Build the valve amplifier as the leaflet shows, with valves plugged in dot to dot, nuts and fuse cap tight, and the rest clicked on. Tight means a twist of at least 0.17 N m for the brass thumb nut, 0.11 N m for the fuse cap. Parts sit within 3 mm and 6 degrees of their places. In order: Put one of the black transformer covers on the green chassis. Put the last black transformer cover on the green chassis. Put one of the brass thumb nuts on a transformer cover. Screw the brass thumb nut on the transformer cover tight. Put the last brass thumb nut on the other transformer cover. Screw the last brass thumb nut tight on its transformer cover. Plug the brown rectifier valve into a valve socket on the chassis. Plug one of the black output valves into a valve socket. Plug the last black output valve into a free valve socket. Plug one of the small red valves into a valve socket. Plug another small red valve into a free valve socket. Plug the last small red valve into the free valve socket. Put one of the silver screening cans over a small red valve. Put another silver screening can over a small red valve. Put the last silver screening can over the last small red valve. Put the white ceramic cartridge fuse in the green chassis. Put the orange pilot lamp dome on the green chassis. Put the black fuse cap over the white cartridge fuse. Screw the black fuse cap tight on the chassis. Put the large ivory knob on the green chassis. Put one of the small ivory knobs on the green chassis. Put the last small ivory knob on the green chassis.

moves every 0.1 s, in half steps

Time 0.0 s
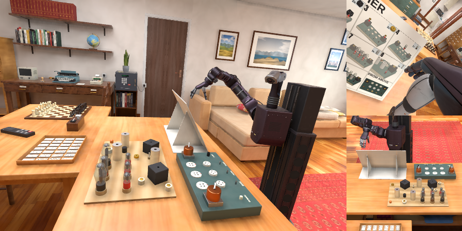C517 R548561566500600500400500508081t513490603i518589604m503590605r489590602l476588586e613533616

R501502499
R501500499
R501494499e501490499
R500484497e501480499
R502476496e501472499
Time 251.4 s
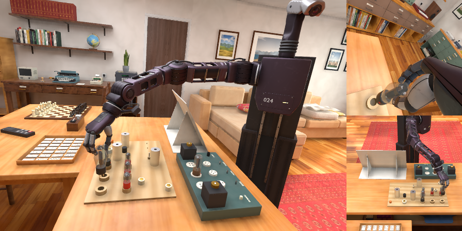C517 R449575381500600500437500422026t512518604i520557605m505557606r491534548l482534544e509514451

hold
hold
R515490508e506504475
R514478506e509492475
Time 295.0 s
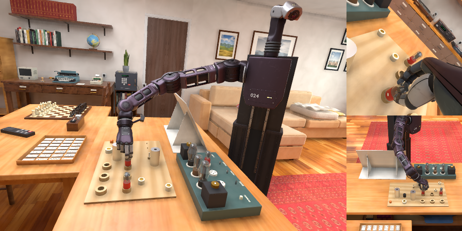C517 R463600420500600500528500404016t512524604i520552605m505553605r492534548l482534543e504528480

R513470505
R511464503
R513454502
R521442499
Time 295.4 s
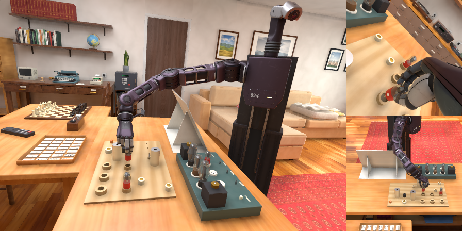C517 R463592420500600500528500404016t512524604i520552605m505553605r492534548l482534543e503524484

R540430493
R563426485503498500500
R586438477
R600456475500500500500
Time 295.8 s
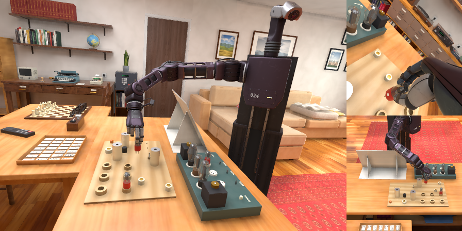C517 R475579416499600500529501404016t512524604i520552605m505553605r492534548l482534543e501516492

R608466475500504500500t503518494m500491496r500501499l500501499
R610470476500508500500
R612470479501510499500
R615470482500512497500
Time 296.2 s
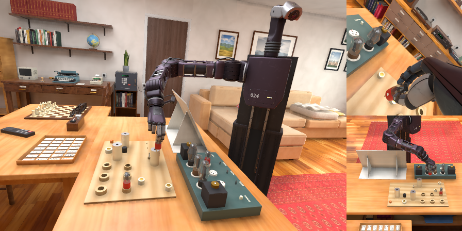C517 R493574411499600500525500403016t513524604i520552605m506553605r492535547l482535542e501512497

R616470486500516497500
R615472488500520500500
R615472491500522500500
R615472493501524499500
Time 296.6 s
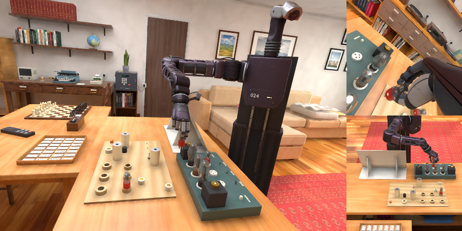C517 R518567408499600500511500401016t513524604i520552605m506553605r492535547l482535542e501510496

R616474498500528497500
R615476502500532497500
R614486505501534499500
R609500505501536499500
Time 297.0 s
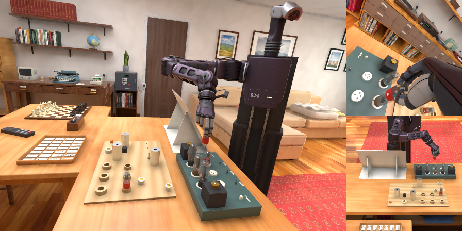C517 R540563409500600500489500401016t513524604i520552605m506553605r492535547l482535542e501510486

R583538504500538500500e511522424
R555572503500540500500e515542437
R528588504500538500500e516540452
R513582505501534499500e514530468
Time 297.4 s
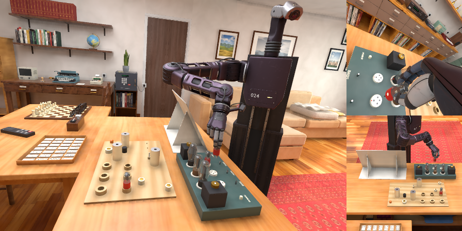C517 R549576409500600500463500407016t513524604i520552605m506553605r492535547l482535542e504517469

R506568503500528500500e509510475
R504550502500522500500e506502483
R503534500e504498493
R504524502501504501500e498498504
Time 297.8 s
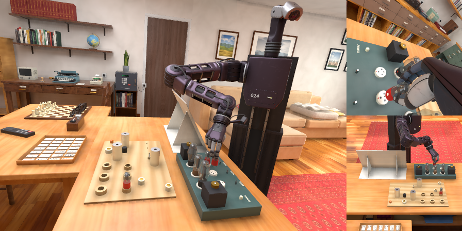C517 R549585409500600500452500412016t513524604i520552605m506553605r492535547l482535542e507519462

R504514502e494494511
hold
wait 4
R504502502
R504504502500502500500
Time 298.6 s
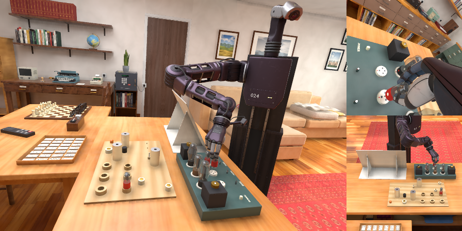C517 R549587409500600500452500412016t513524604i520552605m506553605r492535547l482535542e507519461

hold
R506502500
hold
hold
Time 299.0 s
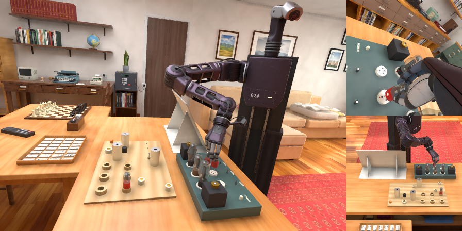C517 R549587409500600500451500413016t513524604i520552605m506553605r492535547l482535542e508520461

R506506500499496501500t501517494r499501500
R504510499497492503500
R503514500
R504514502
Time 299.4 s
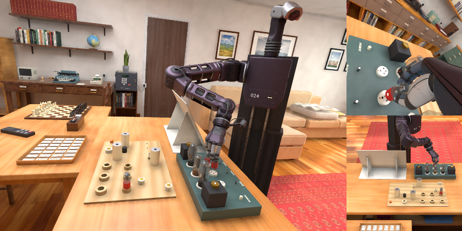C517 R549588409499600499454499411016t513524604i520552605m506553605r491536547l482535542e507521461

R504512502
R506512500
R504514502
R504514502
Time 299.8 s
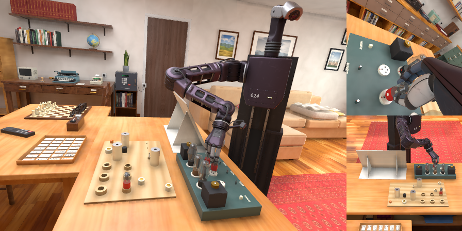C517 R549590409499600499454499411016t513524604i520552605m506553605r491536547l482535542e508522461

R504508502
hold
hold
R504510502t502526490i497486494m499488494l500500501
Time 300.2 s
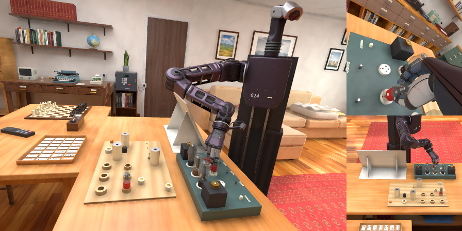C517 R549591409499600499454499411016t513524604i520552605m506553605r491536547l482535542e508523461

R504516502t503530487i497483493m499486493
R504520502t503531486m499486493
R504522502
R504524502
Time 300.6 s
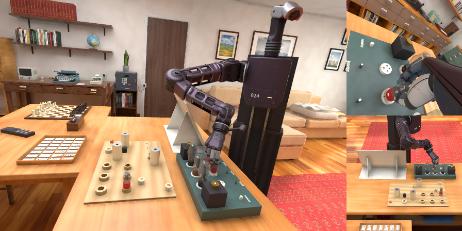C517 R549593409499600498454498411015t513524604i521551605m506553604r491536547l481535543e508524461

R503526503
R503524503
hold
hold
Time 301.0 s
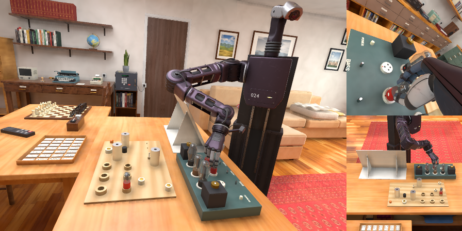C517 R549594409499600498454498411015t513524604i521551605m506553604r491536547l481535543e508525461

R504506502
R504496502e491482511
R504494502
hold
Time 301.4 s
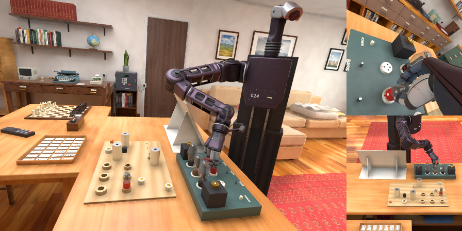C517 R549594409499600499454499411015t513524604i521551605m506553604r491536547l481535543e508524461

hold
R504498502t502524491i497488496m499489496
Rt501508498i499496499m500496499
R504500502t500499500i500501500m500501500
Rt500497500i500503500m500503500
Rt500496499i500504499m500505499
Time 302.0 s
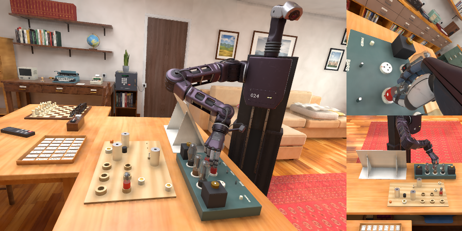C517 R549594409499600499454498411019t513522604i521553606m506554605r491536547l481535543e508524461

Rt500492500i500511500m500510500r500498502l501498502
Rt499494500i500509500m500507500r500498505l500499502
Ri499505500r501498505l501499504
Rr500500502
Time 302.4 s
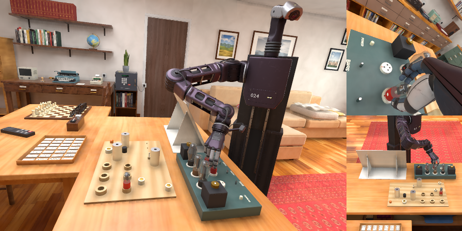C517 R549594409499600499454499411035t513515604i520563605m506563605r491534551l482534546e508524461

R504488502r500500502
R504466502l500500501
R496440498t500501500r500500502l500500501
R483422494r500500502l500500501
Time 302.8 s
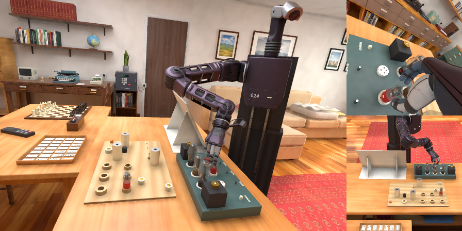C517 R549587409499600499454499411036t513515604i520563605m506563605r491534553l482533548e507520462

R461430488l500500501e477440552
R431458480l500500501e477448563
R409486473r500500501
R399506472500502500500
